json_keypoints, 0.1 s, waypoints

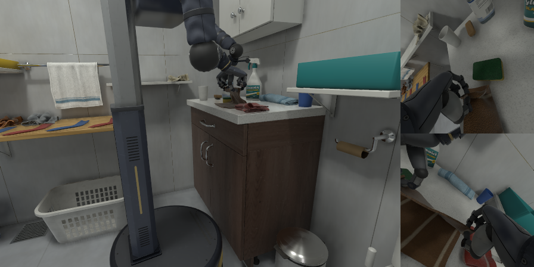R 415 17 938, 14 -2 -99, 97 -18 14, 0, tips 17 35 107, 20 50 107, 7 45 62, -10 43 56, -22 42 51. L 450 197 934, -12 -22 -97, 14 -97 20, 0, tips 16 -39 107, 21 -53 107, 7 -45 62, -10 -43 56, -22 -42 51. Base. Camera -162 -812 1000, 38 89 -26, 91 -41 -3
{"right": {"points": [398.5, 20.0, 1056.6, 405.3, 19.1, 936.4, 424.8, 15.5, 939.2], "thumb": [17.1, 34.9, 107.1], "index": [20.2, 50.0, 107.2], "middle": [6.6, 45.3, 62.5], "ring": [-10.4, 42.5, 56.0], "little": [-21.9, 41.8, 51.1]}, "left": {"points": [464.6, 223.4, 1050.0, 451.2, 187.4, 935.9, 448.5, 206.8, 931.9], "thumb": [16.2, -38.9, 106.5], "index": [21.5, -53.4, 107.0], "middle": [6.5, -45.2, 62.5], "ring": [-10.0, -42.6, 56.1], "little": [-21.9, -41.8, 50.8]}, "base": [0.0, 0.0, 0.000]}

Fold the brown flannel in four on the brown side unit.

{"right": {"points": [381.3, 25.6, 1046.6, 392.8, 23.5, 926.7, 412.5, 19.5, 930.4], "thumb": [18.3, 45.7, 101.3], "index": [21.0, 40.8, 101.5], "middle": [6.6, 45.1, 63.1], "ring": [-10.6, 42.8, 55.8], "little": [-21.3, 41.0, 51.4]}, "left": {"points": [452.1, 230.2, 1041.1, 442.3, 190.8, 927.7, 440.0, 210.7, 922.9], "thumb": [18.9, -48.2, 100.4], "index": [21.0, -46.0, 102.7], "middle": [6.5, -45.0, 63.2], "ring": [-10.1, -42.2, 56.2], "little": [-21.5, -41.6, 50.8]}, "base": [0.0, 0.0, -0.001]}
